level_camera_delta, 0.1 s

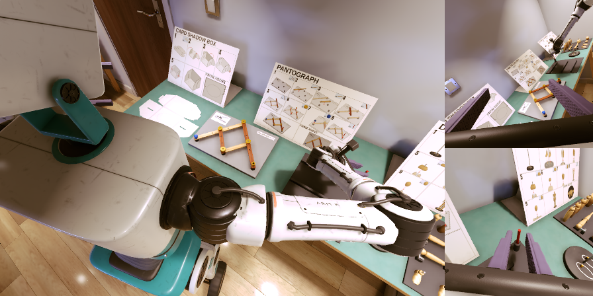R 482 720 376, 81 57 13, 16 0 -99, 29. L -392 442 569, 96 19 19, 12 32 -94, 128. Base. Camera 835, -4 82 56, 100 4 0

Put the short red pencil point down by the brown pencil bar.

R501504500500500500500 L500500500500500500500 B500500500
